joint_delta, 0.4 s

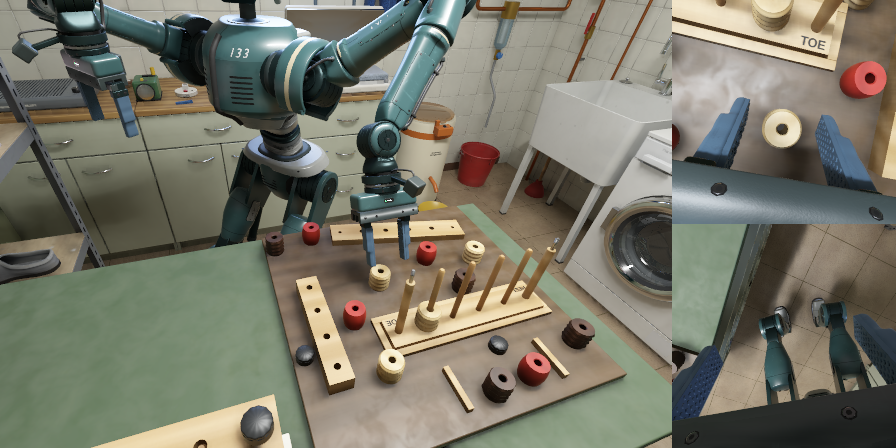R joints 115 10 -89 85 -66 97 -103, 416 21 269, 0 0 -100, 0 -100 0, 110. L joints 24 134 -61 133 -112 37 87, 248 549 101, 27 37 -89, 81 -59 0, 56. Torso joints 377. Base. Camera 706 734 544, -66 -44 -61, -58 81 4

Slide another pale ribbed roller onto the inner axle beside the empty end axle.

L506487488517458512538500 B500500500
